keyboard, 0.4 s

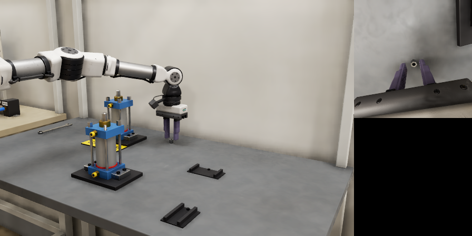R -18 401 1292, 0 100 0, -81 0 58, 30. Base. Camera 430, 0 25 97, 100 0 0

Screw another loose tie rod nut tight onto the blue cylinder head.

> f15 w1 q1
